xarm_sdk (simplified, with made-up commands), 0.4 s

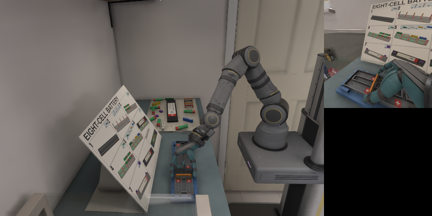R 461 298 894, -2 70 -71, 100 1 -2, 43, tips 13 2 105, 13 77 106, 5 37 61. Base. Camera 461 853 1389, 9 -91 -41, -100 -8 -6
arm.set_servo_cartesian([461.3, 297.7, 894.4, -178.7, -44.7, 89.4])
arm.set_gripper_position(452)
arm.move_thumb(12.8, 1.5, 104.8)
arm.move_index(12.6, 77.2, 105.5)
arm.move_middle(5.1, 36.8, 61.2)
base.move(0.0, 0.0, 0.0)

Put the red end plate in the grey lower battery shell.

arm.set_servo_cartesian([459.3, 273.2, 934.9, -178.9, -43.8, 89.5])
arm.set_gripper_position(453)
arm.move_thumb(12.8, 1.8, 104.8)
arm.move_index(12.7, 77.7, 105.5)
arm.move_middle(5.1, 36.9, 61.5)
